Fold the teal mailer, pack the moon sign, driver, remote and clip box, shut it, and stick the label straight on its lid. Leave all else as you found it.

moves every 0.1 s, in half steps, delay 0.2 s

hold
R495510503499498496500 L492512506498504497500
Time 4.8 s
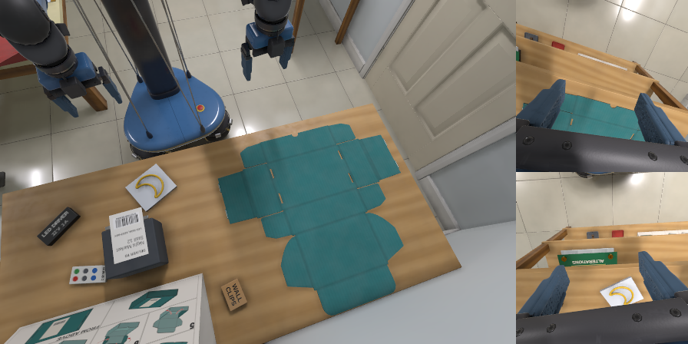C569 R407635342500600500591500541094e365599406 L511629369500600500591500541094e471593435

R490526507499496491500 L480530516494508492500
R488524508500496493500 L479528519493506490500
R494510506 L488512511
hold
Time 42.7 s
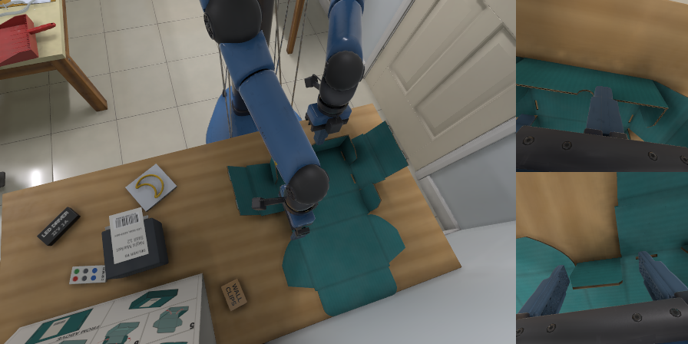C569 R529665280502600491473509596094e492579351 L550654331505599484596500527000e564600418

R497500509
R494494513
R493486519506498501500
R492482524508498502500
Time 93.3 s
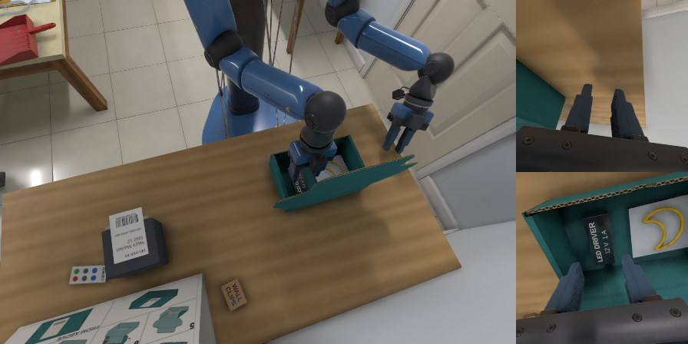C569 R538650305505598483596500527052e486617373 L608663330486581443598504482028e569626427

hold
R498498501 B499497502
B498489508
B496478516
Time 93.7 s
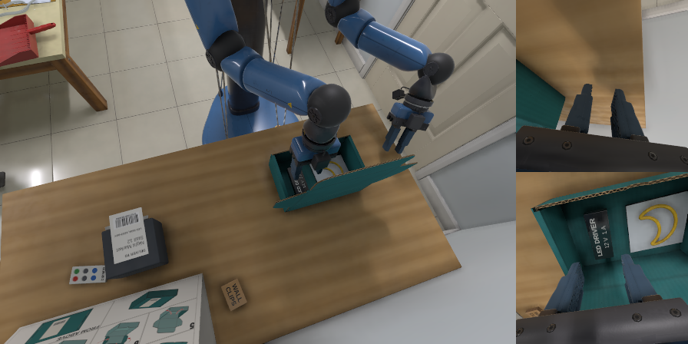C569 R538648305505599484596500527052e486616372 L608663329486581443598504482028e569626427

B495468523
B493459529
B493453534
B492449537
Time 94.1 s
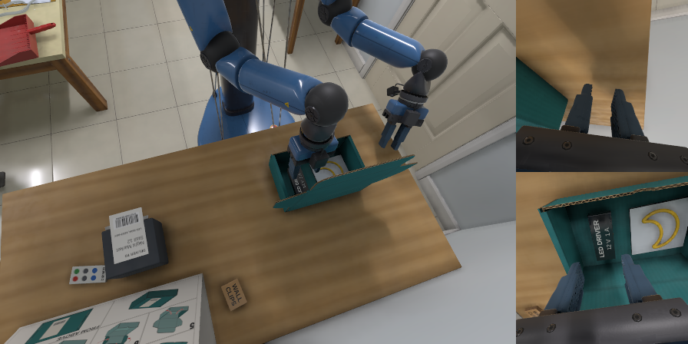C569 R535647306505599484594500533052e477616369 L604664334489581442599505488028e556626429

B492449538
B492450537
B493455533
B494461528
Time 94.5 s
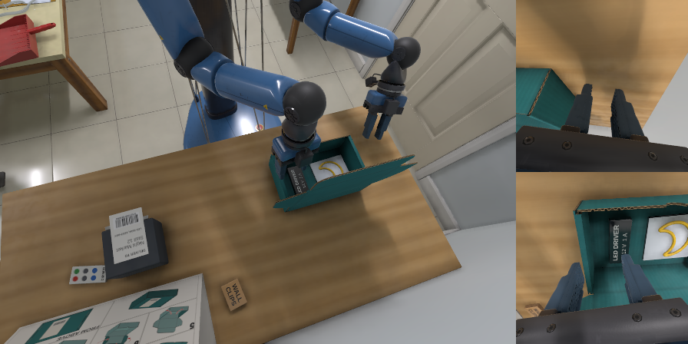C569 R527647306507599485591500542052e466616364 L593663341495581441600504498028e540626431

B495470522
B497480515
B499492507
hold
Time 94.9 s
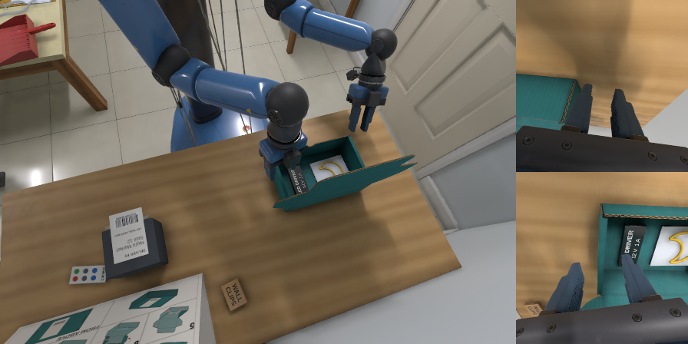C569 R521647306509599485587500550052e456616358 L584663346501581441600504507028e523626431

hold
hold
hold
hold
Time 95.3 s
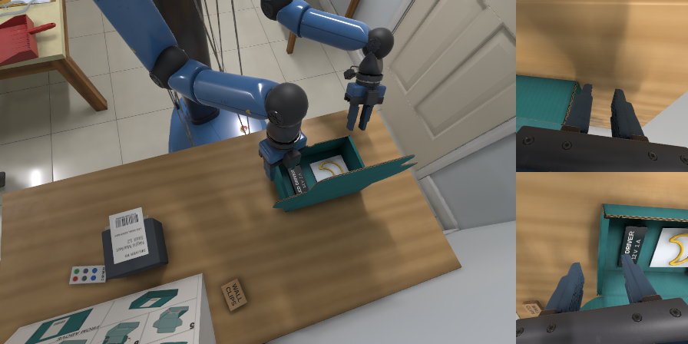C569 R522648306508599485586500551052e455616358 L584664348501581441600505508028e521626431

R458498477499492498503
R425498456497482495504
R411500449497480495500
R409498450497480495505
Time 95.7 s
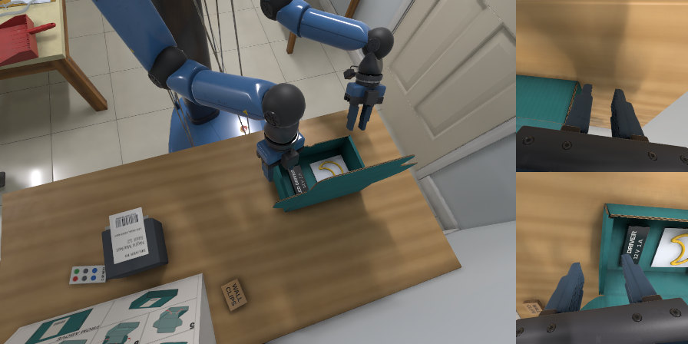C569 R515647302510598485584500554052e449619358 L583663347501581441600504508028e521626431

R409498450497480495500
R411498449495480496500
R411498449495480496500
R412498451495480496504
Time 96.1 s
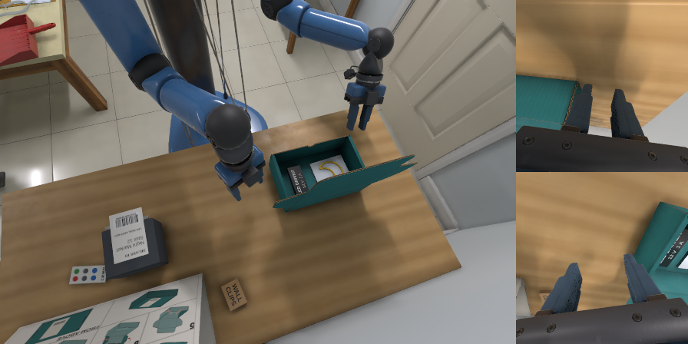C569 R498647293516598485575498566058e441621358 L583663347501581441600504508028e521626431

R410500452495480496500
R408498453497480495500
R408496453497480495500
R408498453496480498500
